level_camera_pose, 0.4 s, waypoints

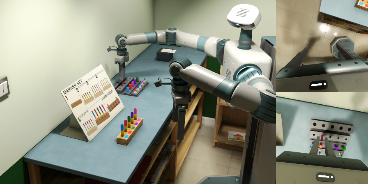R -109 946 2222, 0 100 0, 35 0 94, 22. L 159 754 1255, 0 100 0, -4 0 100, 128. Base. Camera 1836, 0 43 90, 100 0 0
R473737805500600500535500594022 L540689564500600500496500600128 B500500500

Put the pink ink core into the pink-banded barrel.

R473737805500600500535500594000
